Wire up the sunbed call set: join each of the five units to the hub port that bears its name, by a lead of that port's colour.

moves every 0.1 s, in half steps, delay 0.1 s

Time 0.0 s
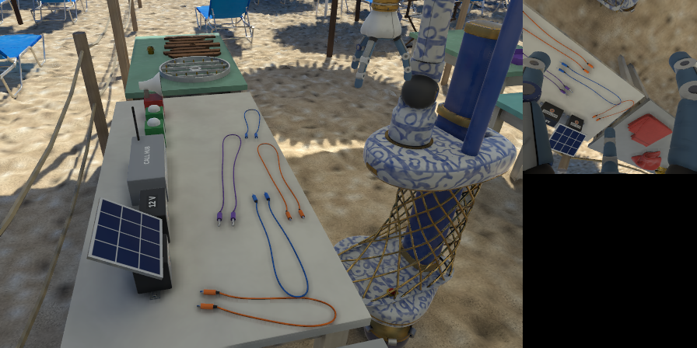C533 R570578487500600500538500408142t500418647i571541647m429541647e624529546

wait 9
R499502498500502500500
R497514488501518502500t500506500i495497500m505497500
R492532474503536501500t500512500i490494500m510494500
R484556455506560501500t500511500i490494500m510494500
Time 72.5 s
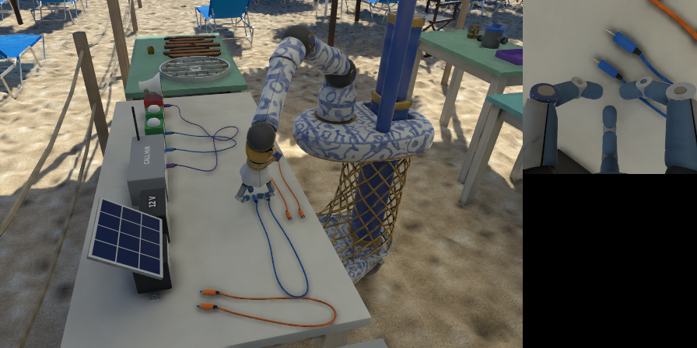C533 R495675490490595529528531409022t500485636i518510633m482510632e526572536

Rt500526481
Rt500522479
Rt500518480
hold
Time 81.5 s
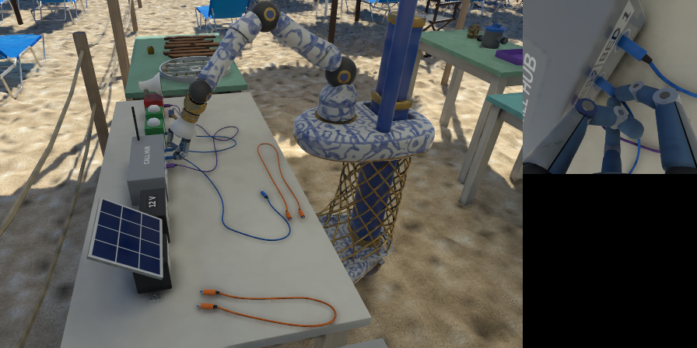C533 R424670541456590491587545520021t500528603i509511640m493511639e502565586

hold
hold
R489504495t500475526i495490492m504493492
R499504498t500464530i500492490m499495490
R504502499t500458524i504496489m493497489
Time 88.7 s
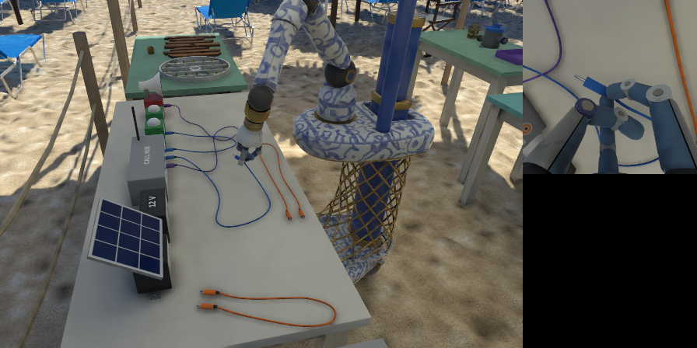C533 R484666529477596517577529443013t500529602i508500637m493500637e530547562

R422496613500444500500
R422500610502444499500
R419502610501444497500
R419506610501446497500
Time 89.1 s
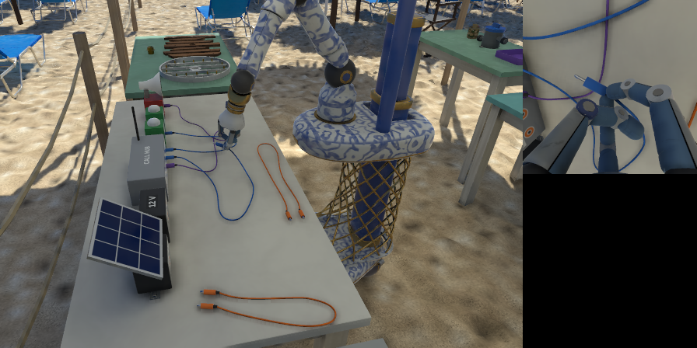C533 R467666553473596507594527478013t500529602i508500637m493500637e526543579

R418508611500448500500
R419512605500450500500
R424516595500458500500
R440518569500472500500
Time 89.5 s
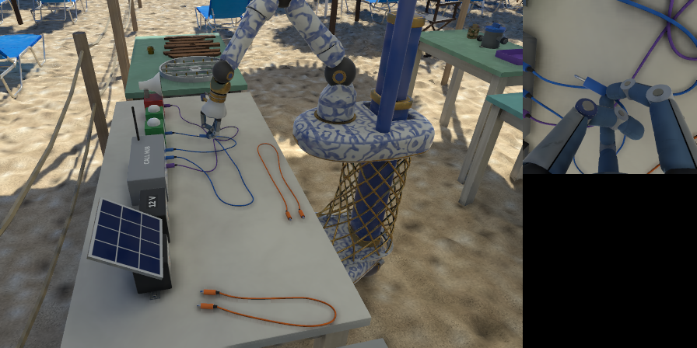C533 R450668575475597496596526514013t500529602i508500637m493500637e517548602

R460516541500486500500
R478510517
hold
R500500500501500502500
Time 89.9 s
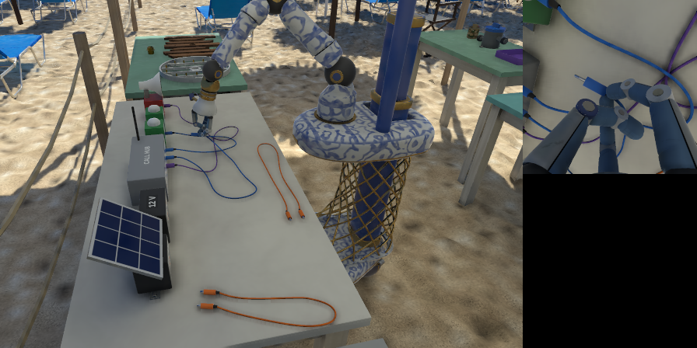C533 R442671582476597494594525523013t500529602i508500637m493500637e512555613

hold
B500499500
B500493500
B501482500
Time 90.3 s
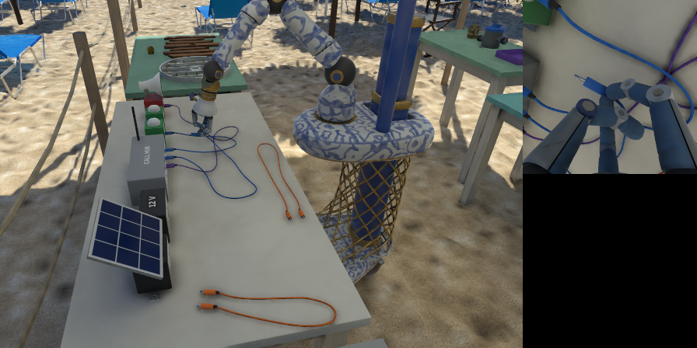C533 R442671582475597494594526523013t500529602i508500637m493500637e512555613

B502469500
B502459500
B503452500
B503448500
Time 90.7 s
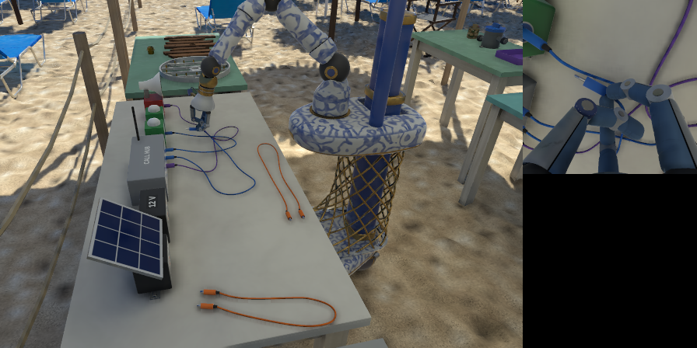C533 R438671596475597494594526523013t500529602i508500637m493500637e509555624

B503448501
B502452501
B502459500
B502468500
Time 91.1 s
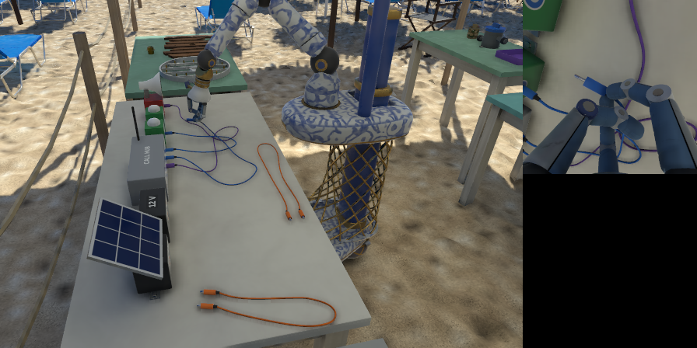C533 R432671617475597494594526523013t500529602i508500637m493500637e502555645

B501480500
hold
hold
hold
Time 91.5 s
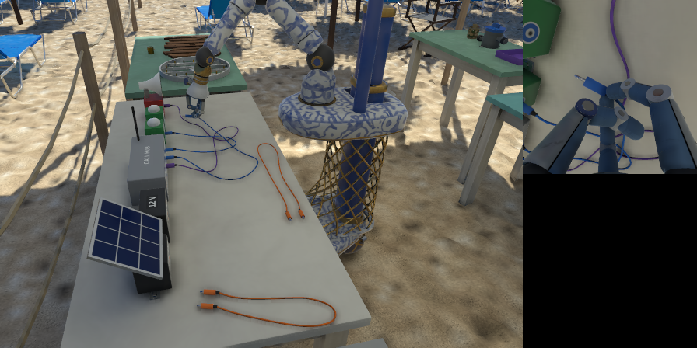C533 R430671623475597494594526523013t500529602i508500637m493500637e500555654

hold
hold
hold
R472508497500502500500
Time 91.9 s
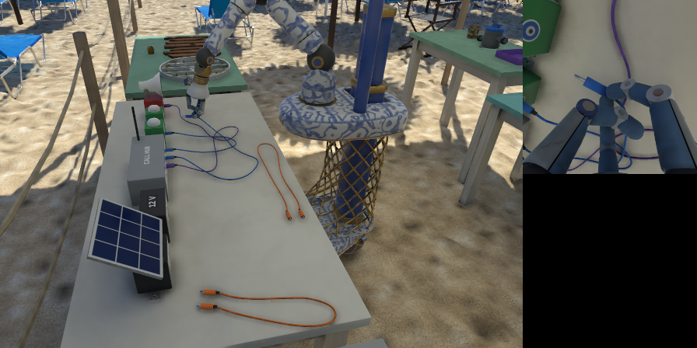C533 R430671623475597494594526523013t500529602i508500637m493500637e500555654

R445516496500504500500
R433518494
R442510493498502501500
R466504496
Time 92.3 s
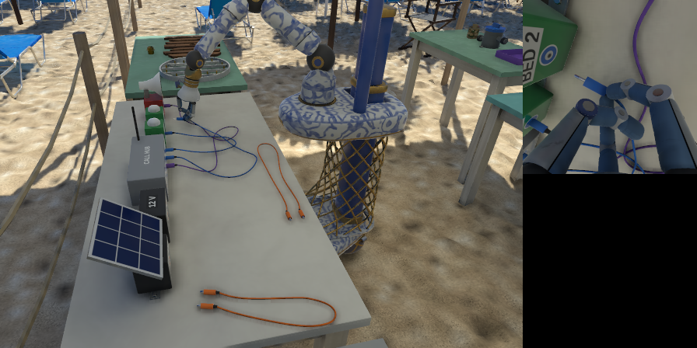C533 R419674622475597494594525522013t500529602i508500637m493500637e494562654

hold
hold
hold
hold
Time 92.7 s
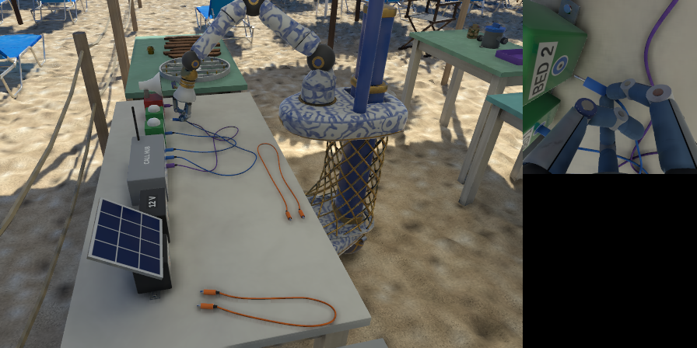C533 R416674622475597494594526521013t500529602i508500637m493500637e492565654

R496500498
R491502497
R488502496502500499500
R487502494
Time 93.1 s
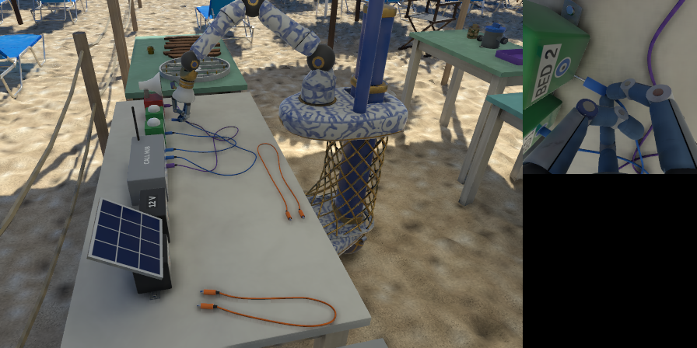C533 R415674621475597494594526521013t500529602i508500637m493500637e491566653

R485500496
R486500497
R487498499
R491498497
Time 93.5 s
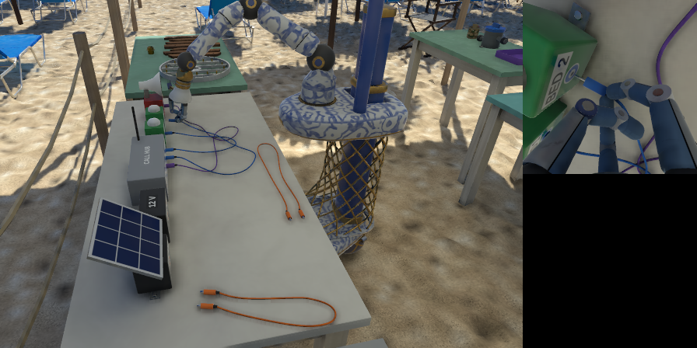C533 R412674621475597495594525521013t500529602i508500637m493500637e489568652

R494498499501500504500
R497500499500500507500
R499496498497500514500
R500492500495500521500
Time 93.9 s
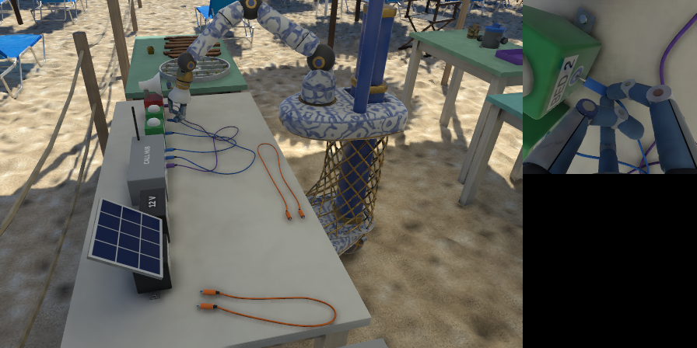C533 R411674620472596495593529521013t500529602i508500637m493500637e489568652

R502490499495498525500
R502490499494498523500
R499494498496500515500
hold
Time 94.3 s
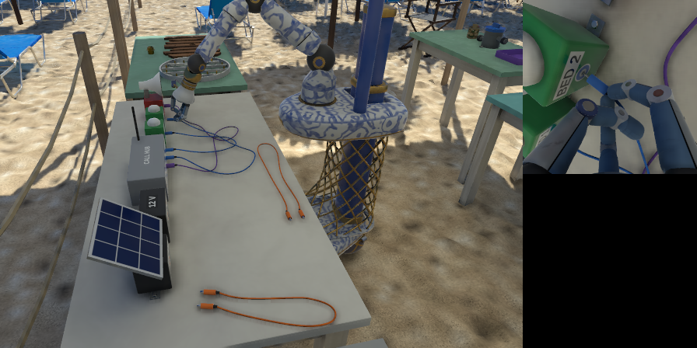C533 R411673620457590491587544520013t500529602i508501638m493501638e493561649

hold
hold
R497498499
R492498498
R489496498
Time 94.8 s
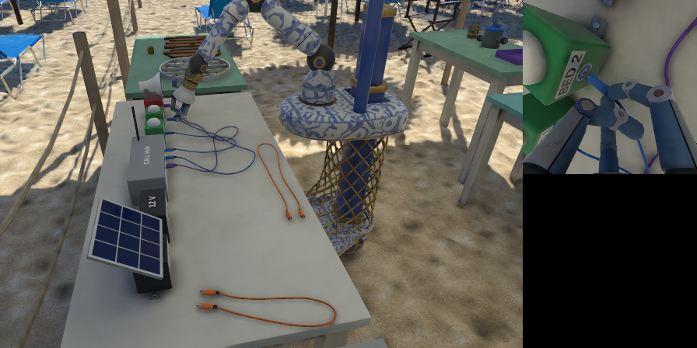C533 R411672620456589491587545519013t500529602i508502638m493501638e494560648

R486496497
R483496497
R485496496
R482496495
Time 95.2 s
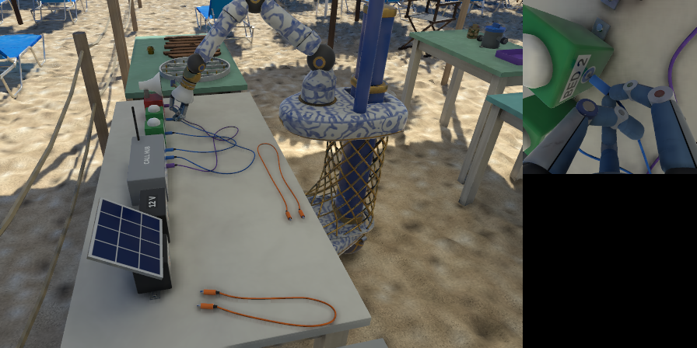C533 R409672620456589491587545520014t500529602i508504638m492504639e493561649

R481496496m515493489
R479498495i485491489m515491488
R478498493
R476498492i485490489m515491488
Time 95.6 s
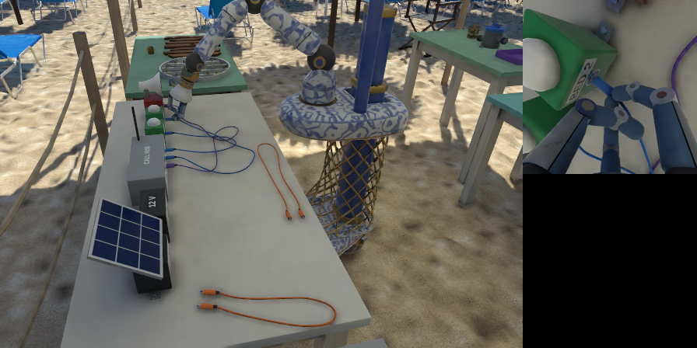C533 R408671620456589491587545520018t500529602i508508639m492507639e492562649

R478500493
R477500494
hold
hold
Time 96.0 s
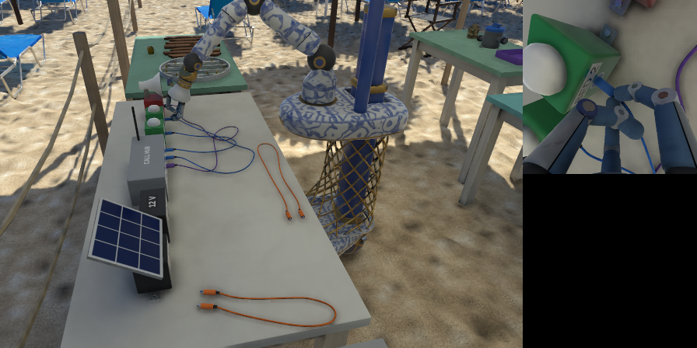C533 R406671620457590491587544520020t500529602i509510640m492510639e492564650

hold
R492504496t500475526i495493492m504493492
R502504499t500464529i500495490m499495490
R507502500t500458524i506498489m493498489
R516494502t500474509i510500490m489501491
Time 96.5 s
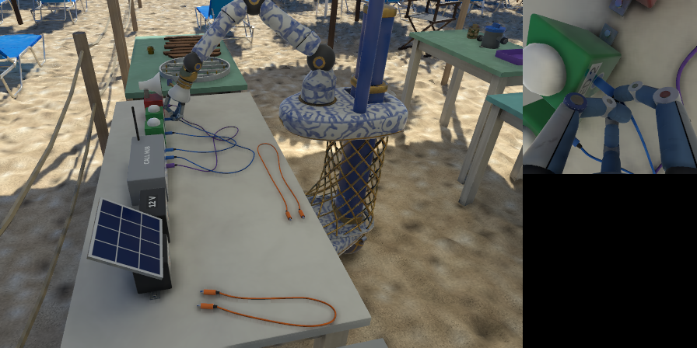C533 R406671620456589491587545520006t500509623i510508636m491507636e492563649

R528484505498500508500t500477508i507504497m493505498
R536480507496502512500t500484504i505504503m496504503
R543476507498514508500t500493501i501503505m499503505
R545478506500532500500t500500499i500501503m500501503
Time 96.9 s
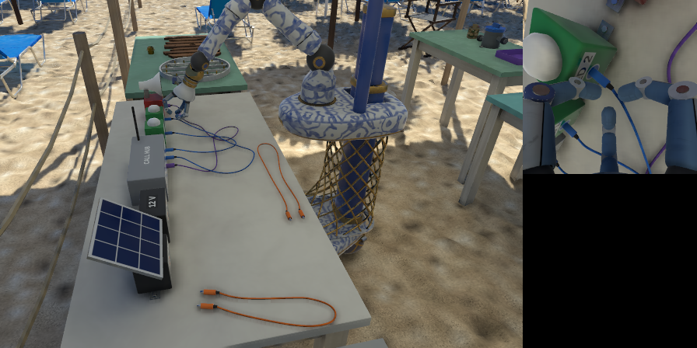C533 R411668620451586489584550519026t500478634i518509629m482510630e497556646

R552482501499560496500t500503499
R558484504499586496500e546474371
R559486501499600496500e537488391
R555492504498602494500e522502422
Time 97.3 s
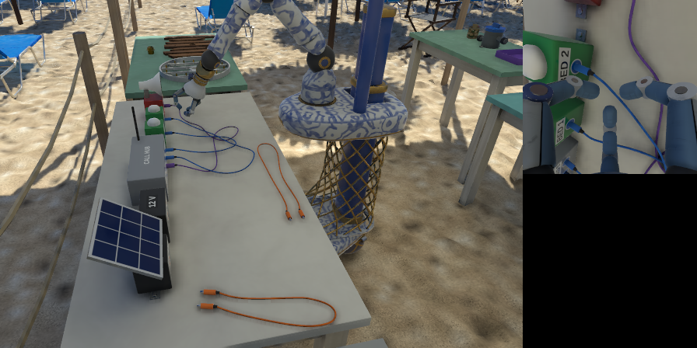C533 R423664622451587508585550483027t500478633i518511632m482511633e506548624

R553496503498602494500
R552498501498604494500
R550500503497604495500
R550504503494602494500
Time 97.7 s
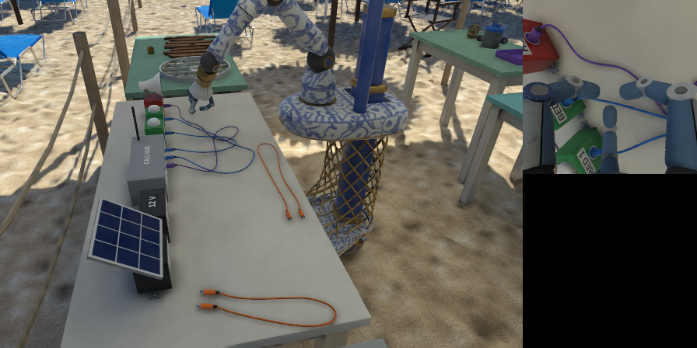C533 R434663624471589536552546428026t500479633i518511632m482511633e509549611

R550504503494602494500
R548504504495602496500
R547504505493604497500
R548504506494604499500
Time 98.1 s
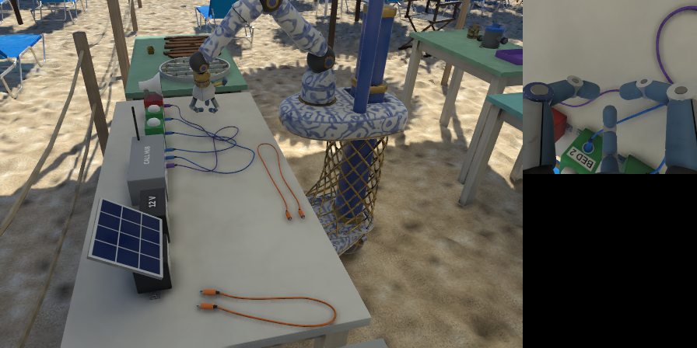C533 R445663625503591542489542410026t500479633i518511632m482511633e505554608

R549506508494602499500
R549506505493602500500
R548506506494602502500
R548506506494602502500e500492522
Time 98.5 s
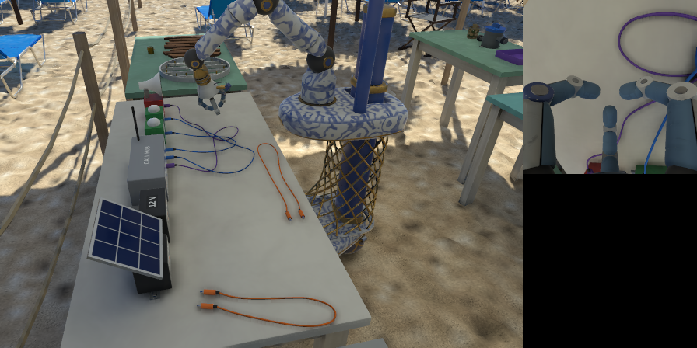C533 R456664626528592526429538441026t500479633i518511632m482511633e502555611

R548508506495602503500
R549508505497602502500
R549506508497602502500
R549508508498600504500
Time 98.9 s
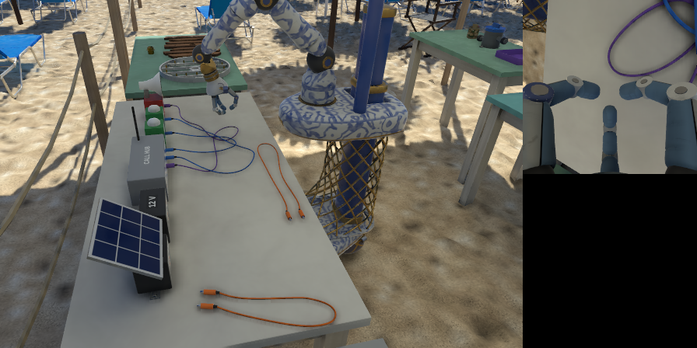C533 R466666626535594498406535505026t500479633i518511632m482511633e504552616

R549508508499600503500
R549510505501600502500
R547512505501596502500
R544512504501588502500e533474509
